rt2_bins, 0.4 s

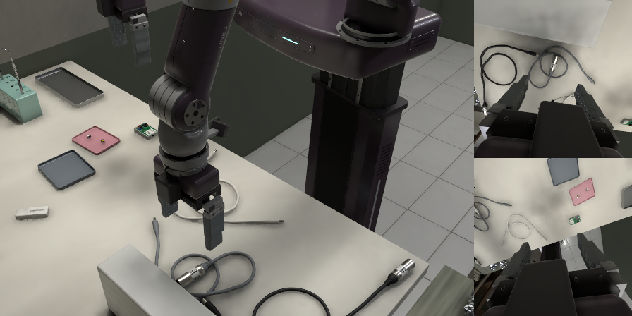R 398 -114 278, 0 0 -100, 0 -100 0, 94. L 477 231 131, 0 0 -100, 19 -98 0, 94. Camera 730 731 687, -45 -65 -61, -82 57 -1

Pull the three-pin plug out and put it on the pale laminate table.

1 128 128 128 128 128 128 0 128 128 128 128 128 128 0
